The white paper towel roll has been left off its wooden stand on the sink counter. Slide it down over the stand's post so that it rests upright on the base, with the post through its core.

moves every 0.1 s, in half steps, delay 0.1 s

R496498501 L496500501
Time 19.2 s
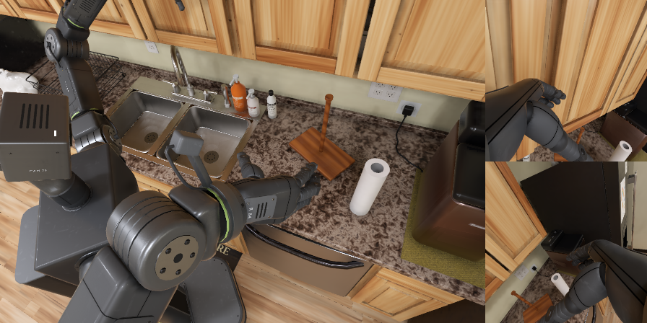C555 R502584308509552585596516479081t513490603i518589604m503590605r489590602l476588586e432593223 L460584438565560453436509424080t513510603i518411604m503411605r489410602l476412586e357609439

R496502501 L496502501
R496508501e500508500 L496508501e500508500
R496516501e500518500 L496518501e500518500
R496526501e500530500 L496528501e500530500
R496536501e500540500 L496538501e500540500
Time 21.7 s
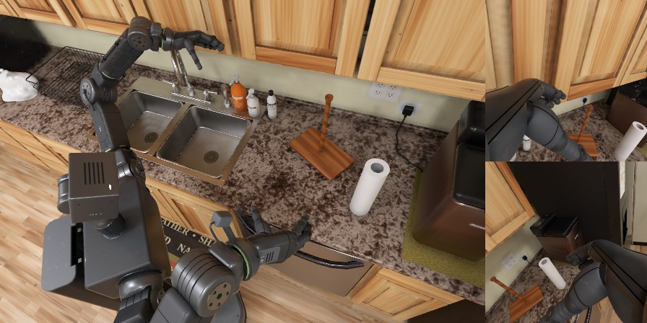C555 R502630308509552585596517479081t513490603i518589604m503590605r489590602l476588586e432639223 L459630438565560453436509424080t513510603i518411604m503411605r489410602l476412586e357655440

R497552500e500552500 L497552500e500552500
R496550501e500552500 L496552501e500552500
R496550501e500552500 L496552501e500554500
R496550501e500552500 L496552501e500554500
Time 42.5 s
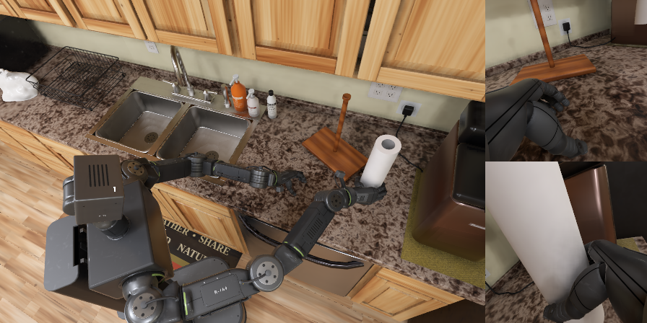C555 R581725376542549576589495454060t513502604i518575605m504574605r490575602l477570592e487705301 L523762396547585476436514424055t513495605i518427606m503427605r489426602l477425592e418742419

hold
hold
Le506484513
Le514458533
L497498500e522434548
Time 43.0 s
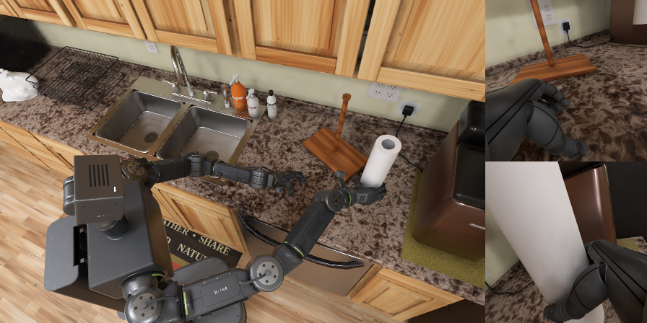C555 R581725376542549576589495454060t513502604i518575605m504574605r490575602l477570592e487705301 L523762396547585476436514424055t513495605i518427606m503427605r489426602l477425592e419739421

Le524420551
Le527414545
Le529410538
Le530410530
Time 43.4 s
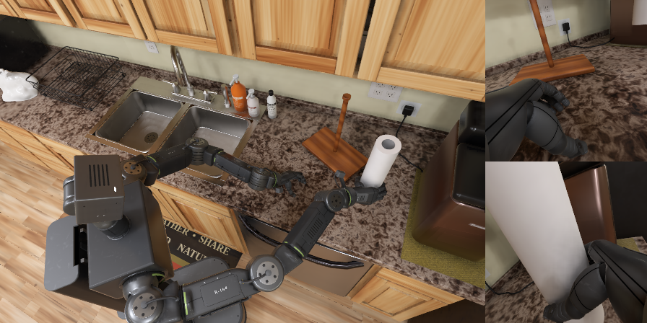C555 R581725376542549576589495454060t513502604i518575605m504574605r490575602l477570592e487705301 L523762396547585476436514424055t513495605i518427606m503427605r489426602l477425592e423725429

Le533408521
Le533408513
Le534410505
Le533420497
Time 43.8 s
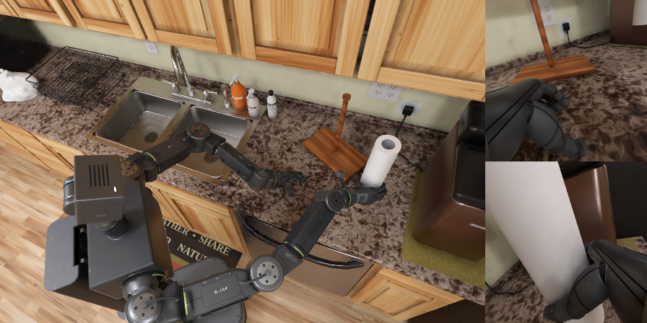C555 R581725376542549576589495454060t513502604i518575605m504574605r490575602l477570592e487705301 L523762396547585476436514424055t513495605i518427606m503427605r489426602l477425592e428710432

hold
hold
hold
hold
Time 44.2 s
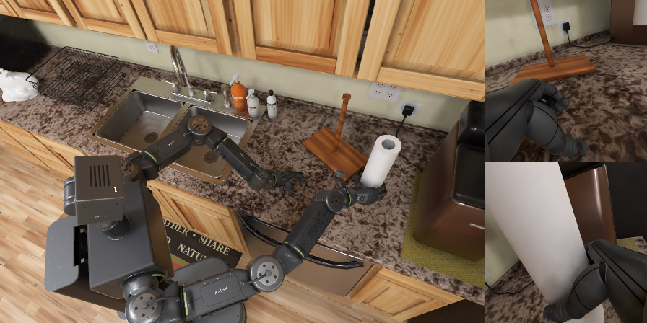C555 R581725376542549576589495454060t513502604i518575605m504574605r490575602l477570592e487706300 L523762396547585476436514424055t513495605i518427606m503427605r489426602l477425592e430704432

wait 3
R494496500e500506506 L499498501e500506500
Re501510504 Le500512503
Re503516503 Le498516504
Re503518503 Le498518504
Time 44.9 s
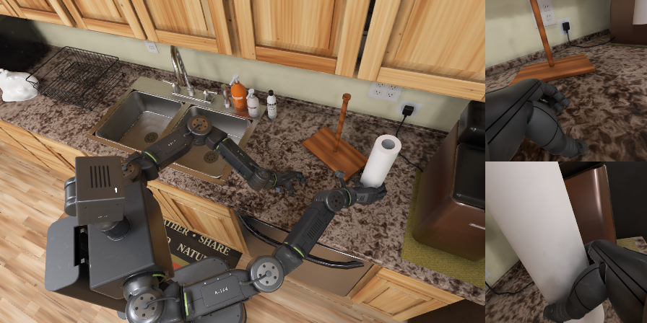C555 R581725376542549576589495454060t513502604i518575605m504574605r490575602l477570592e488707300 L523762396547585476436514424055t513495605i518427606m503427605r489426602l477425592e430705433

Re503522503 L497496500e498518504
Re503524503 Le498522504
Re503526506 Le498524504
Re501526507 Le498526504
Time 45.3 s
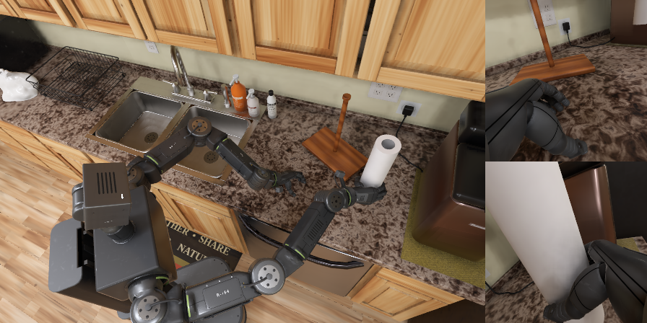C555 R581725376542549576589495454060t513502604i518575605m504574605r490575602l477570592e488711300 L523762396547585476436514424055t513495605i518427606m503427605r489426602l477425592e430709434

Re501524507 Le498526504
Re500524508 Le498526504
R496498498e500522508 Le498526504
Re498522510 L497500500e499524501
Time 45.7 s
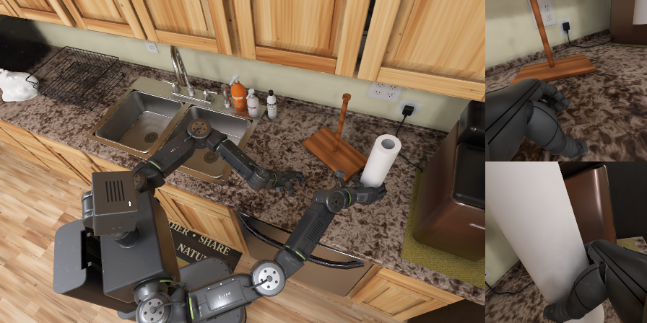C555 R581725376542549576589495454060t513502604i518575605m504574605r490575602l477570592e489716300 L523762396547585476436514424055t513495605i518427606m503427605r489426602l477425592e429713435

Re497520511 Le497522500
R494498500e498518513 Le500520500
Re495514510 Le500516497
L497500500
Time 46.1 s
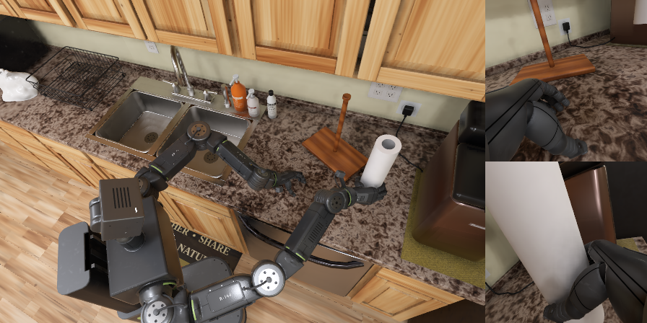C555 R581724376542549576589495454060t513502604i518575605m504574605r490575602l477570592e489719300 L523762396547585476436514424055t513495605i518427606m503427605r489426602l477425592e428716435

hold
hold
hold
L504494510496498496500t500504500i500496500m500496500r500496500l500496499
